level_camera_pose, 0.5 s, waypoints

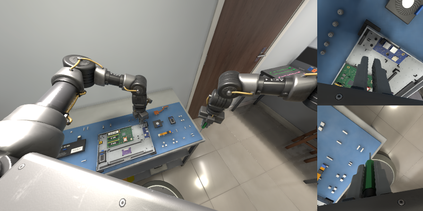R 265 526 325, 0 100 0, 92 0 -39, 16. L -118 598 394, -8 99 -6, 61 0 -79, 9. Base. Head 14 48. Camera 693, 0 74 67, 100 0 0
R566631331500600500592500461016 L471649348492599494561500421009 B500500500 E500500

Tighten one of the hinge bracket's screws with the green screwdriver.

R566631331500600500592500461000 L471649349492599494561500421010 B500500501 E499500
